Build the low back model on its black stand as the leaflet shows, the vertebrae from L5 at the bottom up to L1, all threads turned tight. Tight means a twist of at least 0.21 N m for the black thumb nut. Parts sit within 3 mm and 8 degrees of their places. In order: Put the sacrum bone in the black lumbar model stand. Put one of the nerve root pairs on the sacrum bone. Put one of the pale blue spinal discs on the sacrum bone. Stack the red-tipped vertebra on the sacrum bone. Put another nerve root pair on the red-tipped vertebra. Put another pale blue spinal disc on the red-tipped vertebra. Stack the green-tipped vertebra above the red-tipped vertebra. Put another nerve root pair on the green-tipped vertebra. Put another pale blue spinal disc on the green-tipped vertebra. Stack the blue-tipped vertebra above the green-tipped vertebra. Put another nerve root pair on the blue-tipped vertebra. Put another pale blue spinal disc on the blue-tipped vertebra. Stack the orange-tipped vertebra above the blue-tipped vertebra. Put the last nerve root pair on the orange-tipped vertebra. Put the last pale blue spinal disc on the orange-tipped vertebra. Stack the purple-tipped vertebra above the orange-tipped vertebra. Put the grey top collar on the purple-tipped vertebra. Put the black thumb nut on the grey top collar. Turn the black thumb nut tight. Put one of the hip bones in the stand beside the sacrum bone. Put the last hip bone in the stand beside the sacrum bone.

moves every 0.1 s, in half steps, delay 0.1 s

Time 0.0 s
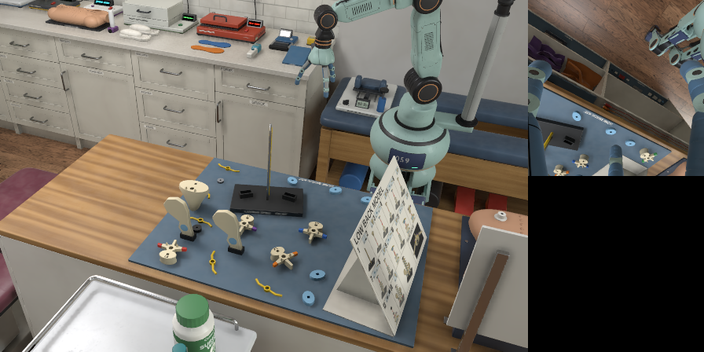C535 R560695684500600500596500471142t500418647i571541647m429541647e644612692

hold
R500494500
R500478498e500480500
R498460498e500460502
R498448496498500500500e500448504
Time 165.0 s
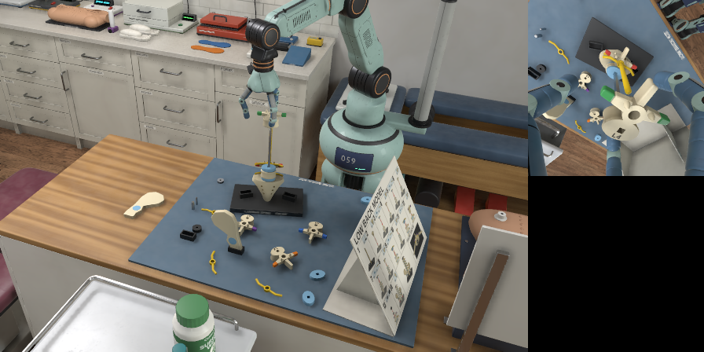C535 R508679591505600500600495493091t500447647i549525647m453523647e570605646

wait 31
R500516500
R500534500500498500500
R500542500
R500542500500498498500
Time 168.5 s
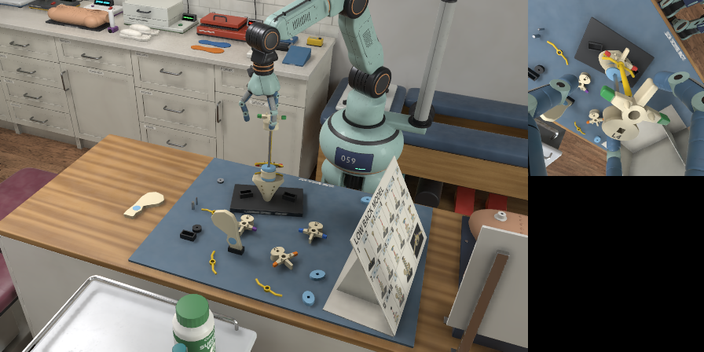C535 R508682591505600500600495493091t500447647i549525647m453523647e570605646

R498538500499500490500
R498536500498500478500
R496528502498500462500
R494518499497500451500
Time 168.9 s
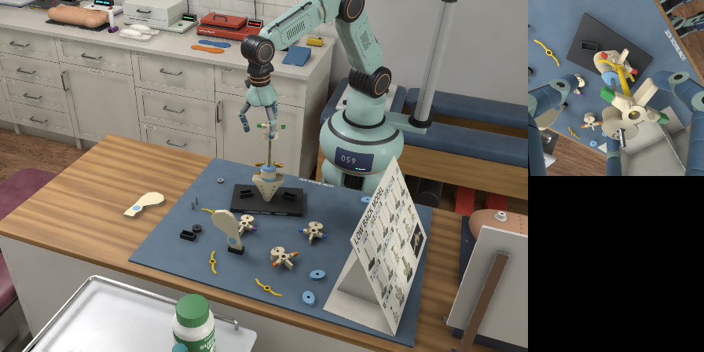C535 R508691591513599500599487494091t500447647i549524647m453523647e565609643

R496508500498500466500
hold
R502498500498500498500
hold
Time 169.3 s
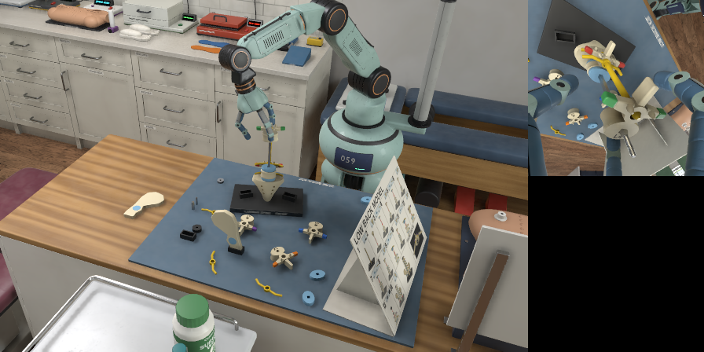C535 R508693591536593499593464494091t500447647i549524647m453523647e555617640

hold
hold
hold
hold
hold
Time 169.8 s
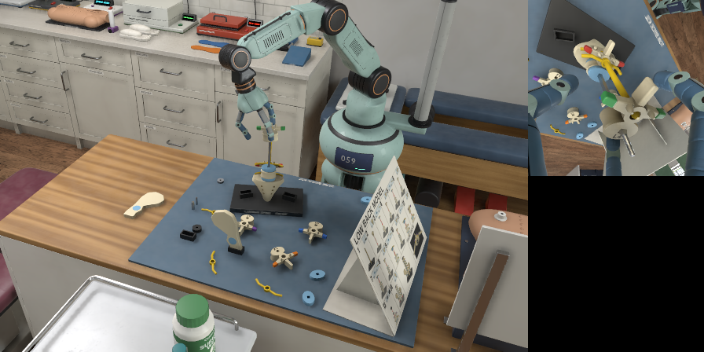C535 R508693591536593498593464494091t500447647i549524647m453522647e555617640

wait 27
R500524500
R500550500
R500566500
R500574500
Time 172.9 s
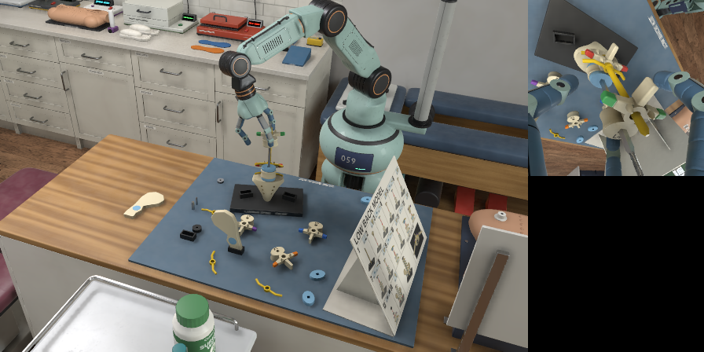C535 R508700591536593498593464494091t500447647i549524647m453523647e554618640

R500574500
R502568500
R502552500
R500534500
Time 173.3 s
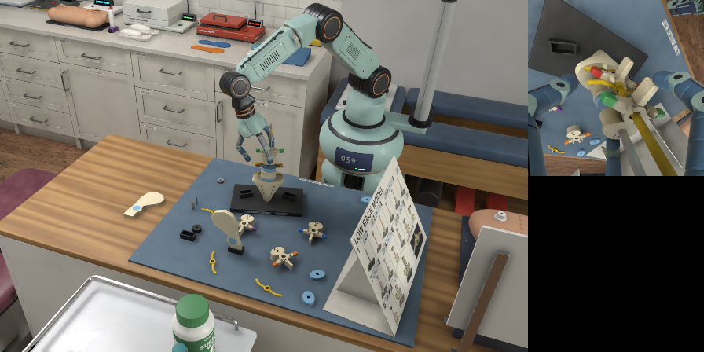C535 R508715591536593499593464494091t500447647i549524647m453522647e551622637

R500516502
hold
R500500500t500498500i494500500m505501500
Rt500494500i500504500m498505500
